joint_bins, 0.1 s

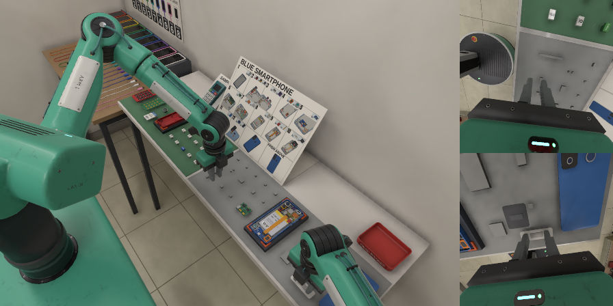R joints 80 48 -89 118 82 -87 69, 493 -193 24, -1 0 -100, 1 -100 0, 32. L joints -55 142 41 118 105 -57 -26, 503 219 65, -1 0 -100, 100 2 -1, 17. Torso joints 605. Base. Camera 138 -329 839, 43 55 -71, 80 -61 1

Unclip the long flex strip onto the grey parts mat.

130 125 129 127 130 126 130 75 128 128 128 128 128 128 128 41 128 128 128 128
